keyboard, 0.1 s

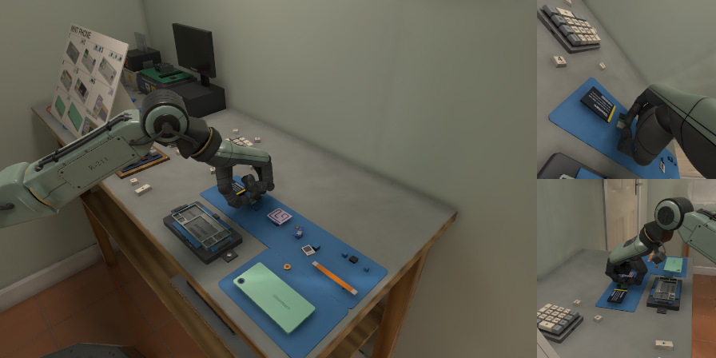R -42 448 572, 20 96 -18, 77 -5 63, 0, tips 22 43 129, 25 69 131, 8 52 82, -14 48 74. Camera 461, -1 56 83, 100 2 0

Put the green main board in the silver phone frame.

> r4 w1
